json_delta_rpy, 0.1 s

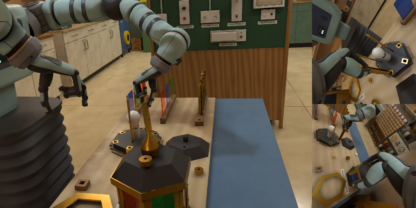R 410 -250 289, 0 0 -100, 80 60 0, 40, tips 13 3 104, 13 75 105, 5 37 62. L 481 65 173, 1 -21 -98, 100 5 -1, 0, tips 13 -28 104, 14 -45 106, 5 -38 53. Base. Camera 731 -760 491, -24 91 -35, 97 22 -8

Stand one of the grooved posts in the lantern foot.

{"left": {"position": {"x": -0.8, "y": -0.1, "z": -0.9}, "grip": 0.00}}
